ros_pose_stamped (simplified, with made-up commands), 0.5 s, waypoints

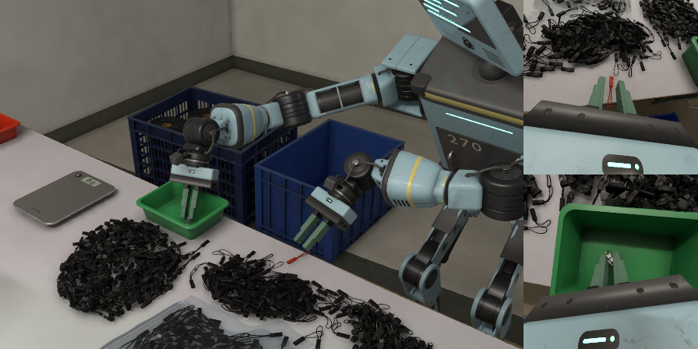R 719 -473 23, 47 21 -86, 41 -91 1, 10. L 640 -165 47, 78 -16 -61, -20 -98 0, 21. Camera 1502 514 865, -63 -59 -51, -68 73 -1
right_pose: {position: {x: 0.7194, y: -0.4730, z: 0.0227}, orientation: {x: -0.942, y: -0.204, z: -0.262, w: 0.054}}
right_gripper: {position: 0.0104}
left_pose: {position: {x: 0.6405, y: -0.1650, z: 0.0466}, orientation: {x: 0.892, y: -0.090, z: 0.440, w: 0.046}}
left_gripper: {position: 0.0208}

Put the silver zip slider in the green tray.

right_pose: {position: {x: 0.7190, y: -0.4742, z: 0.0236}, orientation: {x: -0.941, y: -0.209, z: -0.261, w: 0.054}}
right_gripper: {position: 0.0214}
left_pose: {position: {x: 0.6462, y: -0.1652, z: 0.0366}, orientation: {x: 0.892, y: -0.090, z: 0.441, w: 0.048}}
